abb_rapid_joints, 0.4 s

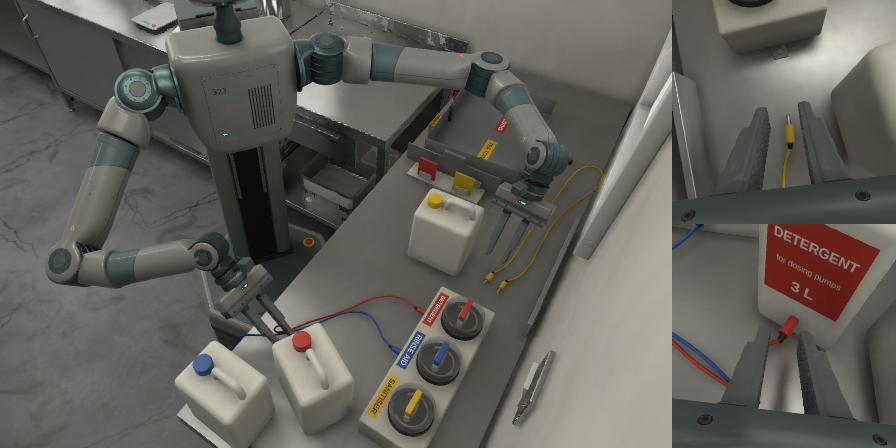R joints 49 38 -62 121 -149 66 41, 655 -77 892, 65 40 -65, 53 -85 1, 28. L joints 81 68 -82 83 -74 72 -48, 651 477 945, 21 -37 -90, -86 -51 1, 29. Torso joints 692. Base. Camera 1197 -150 1899, -62 23 -75, 35 94 0
T_ROB_R: MoveAbsJ [48.9,38.2,-61.5,120.8,-149.2,66.3,40.7], vmax, fine, tool0;
T_ROB_R: g_MoveTo 27.6;
T_ROB_L: MoveAbsJ [81.3,68.3,-81.6,83.1,-74.5,72.2,-47.7], vmax, fine, tool0;
T_ROB_L: g_MoveTo 29.5;
Set_torso [691.9];
Set_base [0.0,0.0,0.0];

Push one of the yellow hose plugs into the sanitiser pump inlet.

T_ROB_R: MoveAbsJ [49.1,38.3,-61.4,120.9,-148.9,66.4,40.7], vmax, fine, tool0;
T_ROB_L: MoveAbsJ [76.9,69.0,-85.4,78.5,-71.3,67.6,-60.1], vmax, fine, tool0;
Set_torso [689.8];
Set_base [-0.2,0.0,0.0];
